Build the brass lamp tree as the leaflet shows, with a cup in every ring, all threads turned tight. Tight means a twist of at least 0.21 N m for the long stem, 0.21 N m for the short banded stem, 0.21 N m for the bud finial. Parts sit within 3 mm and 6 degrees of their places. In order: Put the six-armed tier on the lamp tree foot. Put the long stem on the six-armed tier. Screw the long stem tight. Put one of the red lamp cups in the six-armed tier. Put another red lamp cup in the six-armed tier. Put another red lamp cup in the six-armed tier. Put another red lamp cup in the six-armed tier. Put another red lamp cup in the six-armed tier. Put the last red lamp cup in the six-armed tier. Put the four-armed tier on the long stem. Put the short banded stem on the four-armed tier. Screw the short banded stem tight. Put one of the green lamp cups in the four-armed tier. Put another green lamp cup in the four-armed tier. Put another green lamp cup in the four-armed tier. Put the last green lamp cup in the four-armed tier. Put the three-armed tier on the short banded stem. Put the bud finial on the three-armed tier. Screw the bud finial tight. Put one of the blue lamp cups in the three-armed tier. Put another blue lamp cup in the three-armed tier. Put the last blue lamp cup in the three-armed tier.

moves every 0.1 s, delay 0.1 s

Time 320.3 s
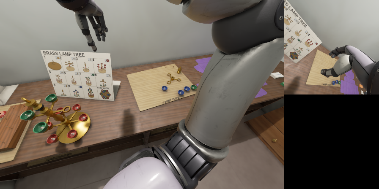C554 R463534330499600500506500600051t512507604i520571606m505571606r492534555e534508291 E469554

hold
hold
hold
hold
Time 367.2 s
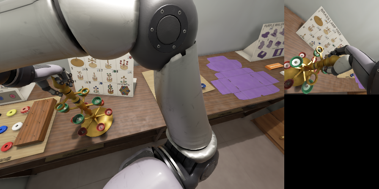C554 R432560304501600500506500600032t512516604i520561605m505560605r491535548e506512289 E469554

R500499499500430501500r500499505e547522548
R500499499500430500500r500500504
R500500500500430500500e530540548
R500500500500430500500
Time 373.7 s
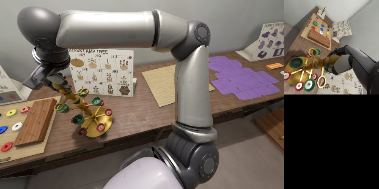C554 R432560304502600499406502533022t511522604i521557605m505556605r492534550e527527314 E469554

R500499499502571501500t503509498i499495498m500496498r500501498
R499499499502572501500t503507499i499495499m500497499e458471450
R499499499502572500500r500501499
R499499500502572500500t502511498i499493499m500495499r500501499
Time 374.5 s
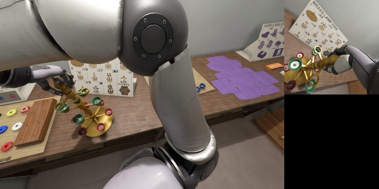C554 R432560304500600499540501592023t511521605i520557605m505556605r491536547e500512285 E469554

R500500499501513500500t501501500i500499500m500499500e490505497
R500499500501482500500t500499500i500501500m500501500r500499501
R500499500500456500500t500498500i500502500m500502500
R500499500500440500500t500497500i500503500m500503500e546487522
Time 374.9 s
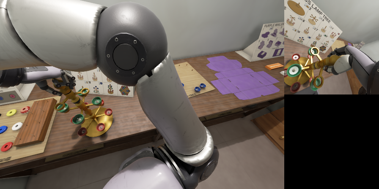C554 R432560304500600500550500587026t511519604i520558605m505557605r491536547e495514282 E469554

R500499499500433500500t500495500i500505500m500506500
R500499499500430501500t501494500i500505500m500506500r500499504e554501540
R500499499500430501500t501497500i500504500
R500499499500430501500r500499505e548521549
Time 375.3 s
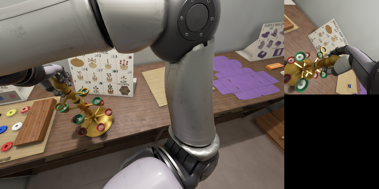C554 R431560304500600499474501597037t512514604i520563605m505563605r492535550e511511291 E469554

R500500500500430500500r500499504
R500500500500430500500r500500503e531540550
R500500501500430501500r500500502
R500500501500430501500e507549542
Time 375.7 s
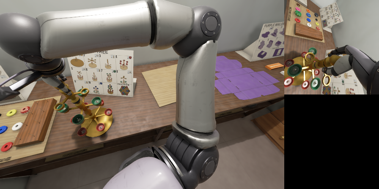C554 R432560304501600500411501546038t512514604i520565605m505565605r492534554e525520307 E469554

R500500501500430501500
R499500500500430501500t500505500i500495500m501495500e479546527
R499500500499430501500
R499500499499432500500t500505500i500495500m500495500
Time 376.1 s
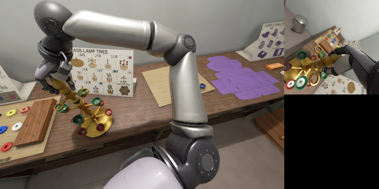C554 R432560304501600500406501467034t512516604i520562605m505562605r492534555e524535320 E469554

R499499499499440501500t500504500i500495500m500495500e455524502
R499499498500452501500t500502500i500498500m500499500
R500500498500471501500t501504499i499498499m500498499
R501500498500486500500t501509498i499496499m500496498r500500498
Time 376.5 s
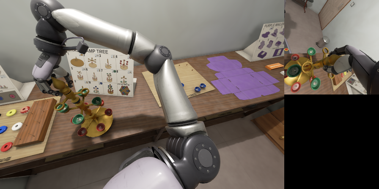C554 R432560304500600500446500416026t512520605i520559606m505558605r492534555e511544322 E469554

Rt501515496i499492498m500493497
Rr500500497
R500499499t501515496i499491498m500492498
Ri499491498r500500498
Rr500500498
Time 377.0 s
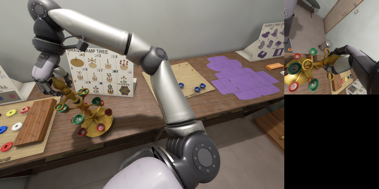C554 R432560304500600499452499412023t513522604i520558605m505557605r492534552e508545321 E469554

Rr500500498
R501498499501506500500
R501497499501514500500r500501498
R501497499501531500500
R501497499500548500500e539485503
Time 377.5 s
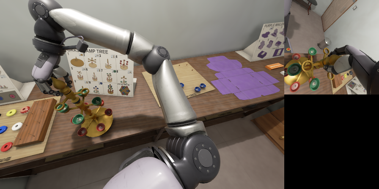C554 R432560304500600500444500417023t512522604i520558605m506557605r492534549e509545321 E469554

R501498499500562500500t502513496i499492498m499493497r500501498
R501498499500568501500t502512497m499494498e542468489
R501498499500571501500i499493498
R500498498500571502500r500501499e520455471
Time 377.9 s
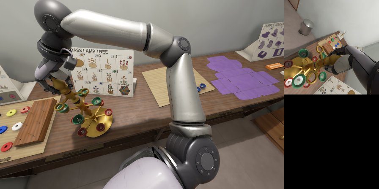C554 R432560304502600501404502473022t512522604i520558605m505557605r491536547e522537321 E469554

R500498499500571502500t503511497
R500498499500571501500e492453457
R500498499501572501500t503512497
R499498499501572500500e467463449
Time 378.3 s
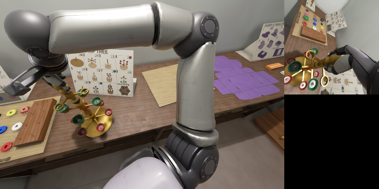C554 R432560304501600499415502552023t512522604i520558605m505556605r491536546e526522310 E469554

R500498499502572500500
R499498500502572500500e451482452
R499498500502572500500
R499498500502571500500e444503463
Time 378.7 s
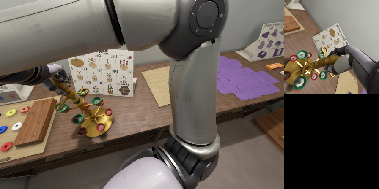C554 R432560304500600499482501598023t512522604i520557605m505556605r491536546e514511293 E469554

R500498500501568500500
R500498500501563500500t503511497i499495499m500496498
R500498500501537500500t501505499i500498499m500498499e471513489
R500498500501503500500t501500500i500501500m500501500
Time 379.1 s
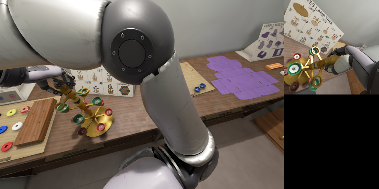C554 R432560304500600499556501583023t511521604i520557605m505556605r491536546e496513282 E469554

R500498500500470500500t501498500i500502500m500501500
R501498500500447500500t501497500i500503500m500503500e540485518
R500499499500436500500t500497500i500504500m500504500
R500499499500431500500t500495500i500505500m500506500r500499503e554495537
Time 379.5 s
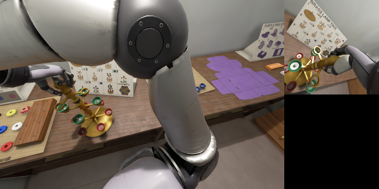C554 R432560304500600500526500597029t512518604i520560605m505559605r491536546e500512283 E469554

R500499499500430500500m500505500r500499504
R500499499500429500500t501497500r500499504e551516548
R500500499500430500500t501499500r500499505
R500500499500430501500i500501500r500499504e537536551
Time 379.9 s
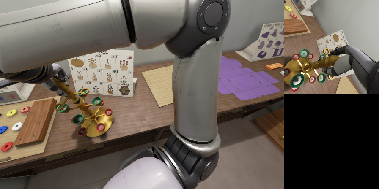C554 R432560304501600499446501584038t512514604i520564605m505564605r492535551e517512296 E469554

R500500500500430501500r500499504
R500500500500430501500e514549546
R500499501500430501500
R500500501500430500500t500502500i500499500m501499500
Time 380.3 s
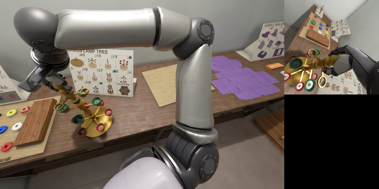C554 R432560303501600500402501517038t513514604i520565605m505564605r492534555e527525312 E469554

R499500501499430500500t500505500i500496500m501496500e472544524
R499500499499430500500t500505500
R499500499499435501500t500505500i500496500m500495500
R499500498499445501500t500504500i500496500m500495500
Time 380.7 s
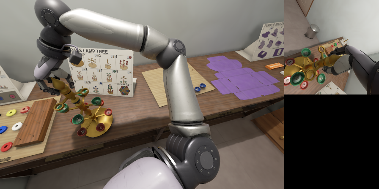C554 R432560304501600500420501440031t513518604i520561605m506561605r492534555e520540321 E469554

R499500498500472501500t500504500i500496500e476511499
R500499498500503500500t500500499i500501500m499500500
R501499499501533500500t500505499i499500500m500499499
R501499499501554500500t501511497i499497499m500497498r500500497
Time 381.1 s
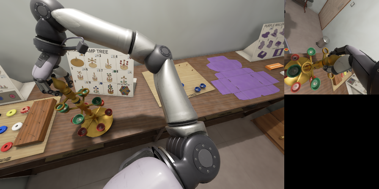C554 R432560304500600500438500421026t513520604i520559605m505558605r492534555e511544322 E469554

R501499498500565500500t501514497i499494499m500493498e543471493
R500499498500569501500t502514497i499493499
R500499498500570501500m499492498r500500498
R499499498500570501500t503515496i499492498m499491497r500500498e513453466
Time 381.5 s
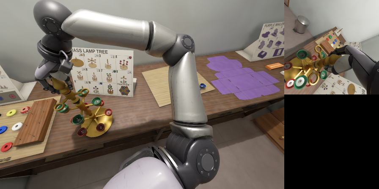C554 R432560304501600500401501483023t511523604i519558605m505558605r492534552e524536320 E469554

R499499498500570501500r500500498
R499499499501571501500i500492498r500500498e485455454
R499499499501571501500
R499499499502572501500r500501498e463467449
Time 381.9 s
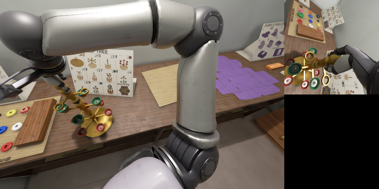C554 R432560304501600499420502560022t512523604i520558605m504557605r492534550e525520307 E469554

R499499500502572500500
R499499500502572500500
R499499500502571500500t503516496m500492498r500501499e445498458
R499499500502571500500
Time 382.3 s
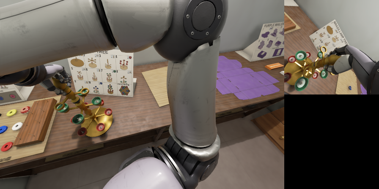C554 R432560304500600499491501600022t512522604i520557605m505556605r492535548e512510291 E469554

R499499500501564500500t504515496i499494499m500494498r500501499
R499500500501555499500t503513496i499495499m500495498e456518484
R499500500501528499500t502506498i500498499m500498499
R500500501501497499500t500499500i500500499m500500499
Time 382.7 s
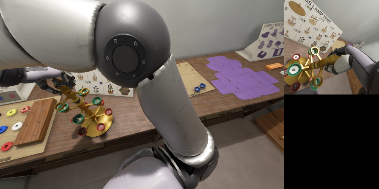C554 R432560304500600500559500581023t512522604i520557605m505557605r492536547e495514281 E469554

R500499501500467500500t500498500i500502500m500501500r500499501
R501499500500447500500t501497500i500503500m500503500e542485518
R501499500500435500500t500497500i500504500m500504500
R501499499500431500500t500494500i500505500m500506500r500499502
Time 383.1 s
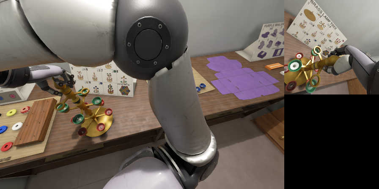C554 R432560304500600500526500597028t512518604i520560605m505559605r492535548e500512283 E469554

R500499499500430501500t501496500r500499504e554504542
R500499498500430501500r500499505
R500500499500430500500m501502500r500500505e545527552
R500500500500430500500
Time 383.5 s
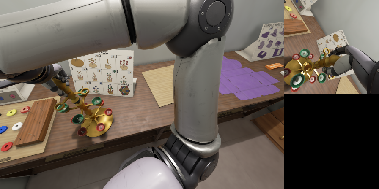C554 R432560304500600500446501584037t512514604i520564605m505564605r492534552e517512296 E469554

R500500500500430500500r500500502
R499499500500430501500e514548546
R499499501500430501500
R499500501499430501500t500502500m500499500
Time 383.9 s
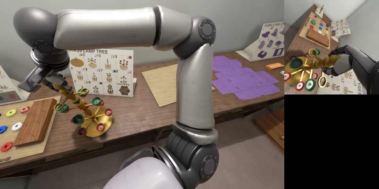C554 R432560303501600500402501517038t513514604i520564605m506565605r492534555e527524312 E469554

R499500501499430500500t500505500i500496500m500495500e472544525
R499500500499429500500
R499500499500435501500t500504500m500495500
R499500498499445501500t500504500i500497500m500495500
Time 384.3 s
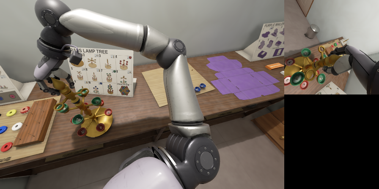C554 R432560304501600500420501440030t513518604i520561605m506561605r492534555e520539321 E469554

R500500498500462501500i500496500e468513497
R500499498500479500500t500503500m499500500
Ri499500500m500499499
Rt501509498i499498500m500496499r500500498
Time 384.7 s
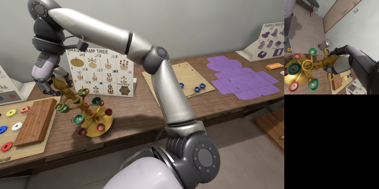C554 R432560304500600500452500412026t513520604i520558605m505558605r492534555e509545321 E469554

Rt501513497i499496499m500494498
Rt500510497r500500498
Rt500511497i500494498m500493498r500500498
Ri500494499r500500498
R500499498t501512497r500500498
Rr500500498
Ri499494499r500500498
Rt501513497r500500498
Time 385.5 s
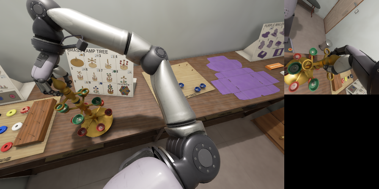C554 R432560304500600500452500412023t513522604i520558605m505557605r492534550e508545321 E469554

Rm500493498r500501498
Rt501514496r500501498
hold
R500499498500504500500t501513497r500501499
R500499498500517500500
R501499498500532500500
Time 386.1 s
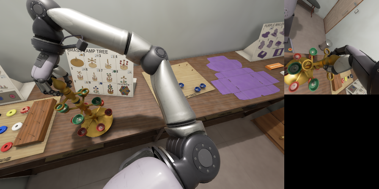C554 R432560304500600500452500413023t513522604i520558605m506557605r492535548e508545321 E469554

R501499498501549500500t501513497i500495499m499494498
R501500498501561500500t502512497i500496499m499495498e544476497
R500500498500567501500t502511497
R500500498500570501500t503510498i499497499
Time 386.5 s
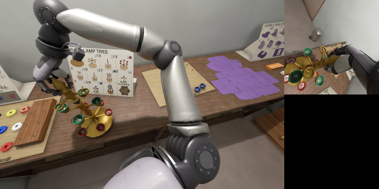C554 R432560304501600501416502446023t512522604i520557605m505557605r492536547e519539321 E469554

R500499498500570501500i499496499e520454469
R500499498500570501500t503512497i499495499m500494498
R499500499500571501500t503514496i499494498m500493498e492453455
R499500499501571501500m500492498
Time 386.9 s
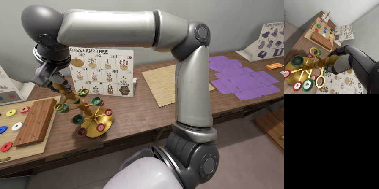C554 R432560303501600500403501524023t512522604i520558605m505557605r492536547e527525312 E469554

R499500499501571500500i499493498e467463448
R499499499502571500500t503515496
R500499499502572500500m500491497e451483451
R500499499502572500500
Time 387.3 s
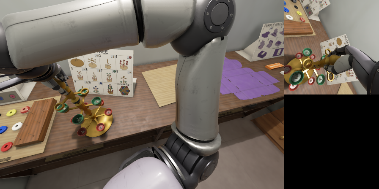C554 R432560304500600498451502587023t512522604i520558605m505557605r492536547e518512296 E469554

R500500500501571500500e443504463
R500499500501568499500
R500499499501559499500t502514496m500493498e452517481
R500499499501542499500t501510498i500496500m500496499
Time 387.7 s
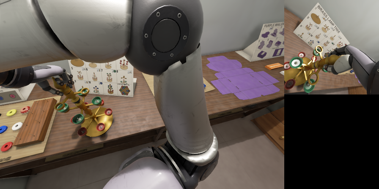C554 R432560304500600499532501595022t513522604i520557605m505556605r492536547e500511283 E469554

R500500499501512500500t500502500i500499500m500499500
R500500500500481500500t500499500i500501500m500501500
R501500500500455500500t501498500i500503500m500502500e535485512
R501500500500440500500t500497500i500504500m500503500
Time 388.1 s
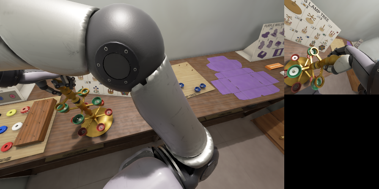C554 R432560304500600500555500583025t513521605i520558605m505557606r492536547e494514280 E469554

R500499499500433500500t500494500i500505500m500506500r500500501e555490531
R500499499500430501500t500494500i500503500m500506500r500499504
R500499499500429501500i500502500r500498505e553510546
R500499499500429501500t500498500r500498505
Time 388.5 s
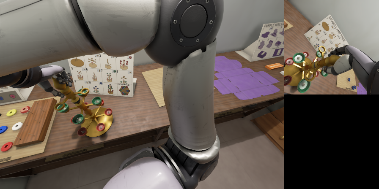C554 R432561304501600500485500599035t513515605i520563605m505563606r492535549e511510289 E469554

R500499499500430500500r500499504e541531553
R500499499500430500500i500501500r500500503
R500500500500430500500t500501500
R499500501500430501500e507550545
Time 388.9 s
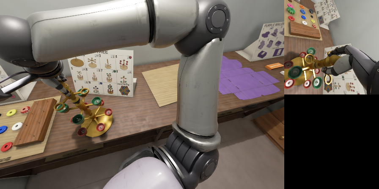C554 R432560303501600500417501555039t513513605i520564605m505565606r492534554e525518306 E469554

R499500501499430501500
R499500501499430501500t500505500i500495500m500494500
R499500500499430501500e466542521
R499499499500432501500t500505500i500495500m500494500
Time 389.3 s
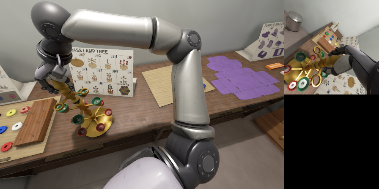C554 R432560304501600500403501477036t513515605i520564605m505564606r492534555e525534319 E469554

R499500499500440501500t499505500i500495500m500496500
R499500498500456501500t500502499i500499500m500498499
R500500498500487500500t500508498i499497499m500496498r500500499
R500499498500518500500t501514496i499495498m500494497r500500497e514497502
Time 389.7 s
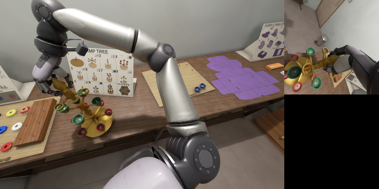C554 R432560304500600500441500419026t513520605i520558605m505558606r492534555e512543321 E469554

R501499499500545500500t501511497i499496499m500495498
R501499498500560500500t501511498i499496500m500495499
R500499498500568500500t502511498m500494499r500500498e541466488
R500499498500570501500t502512497i499494499m500493498r500500498
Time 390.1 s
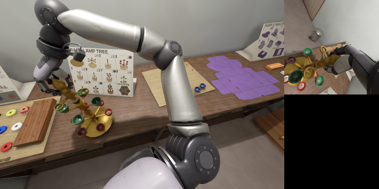C554 R432560304501600500416501445023t512522604i520558605m505557605r492534552e519539321 E469554

R500499498500570501500t503514496i499493498m500492497r500500498e519454469
R500499498500570501500r500500498
R500499498501571501500r500500498e491452453
R500499498501571500500r500501498
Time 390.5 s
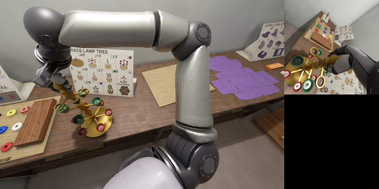C554 R432561303501600499403501524023t512522604i519557605m505557605r492534550e527525312 E469554

R499499499501571500500t503514496m499492497
R500499499501571500500e457472447
R500499499502572500500
R500499499502572500500i500492498r500501499e446494456
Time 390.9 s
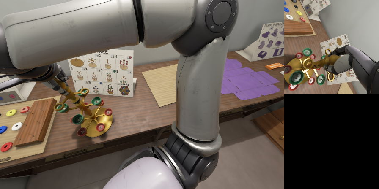C554 R432561304500600498451502587023t512522604i519558605m505557605r492535548e518511295 E469554

R500499499502572499500
R500499499501568499500
R500499499501559499500e452517481
R500499499501542500500t501510498i499495499m500495499
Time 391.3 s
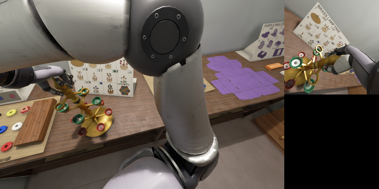C554 R432561304500600499533501595022t513522604i520557605m505556604r492536547e500511282 E469554

R500499499501511500500t500502500i500499500m500499500
R500499500501481500500t500499500i500501500m500501500
R500499500500455500500t501498500i500503500m500502500e535485512
R500500500500440500500t500497500i500504500m500504500
